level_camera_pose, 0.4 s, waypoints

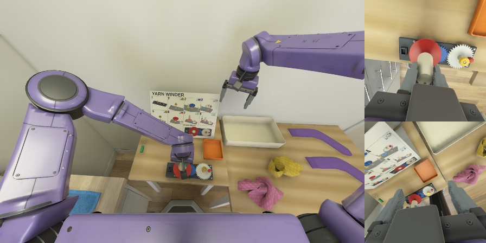R 224 364 395, 0 100 0, 91 0 -42, 94. L 1 591 208, 0 100 2, 99 1 -12, 33. Base. Head 0 52. Camera 727, 0 79 62, 100 0 0
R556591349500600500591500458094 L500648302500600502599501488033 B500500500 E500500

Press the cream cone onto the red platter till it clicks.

L500651302500600502599501488000
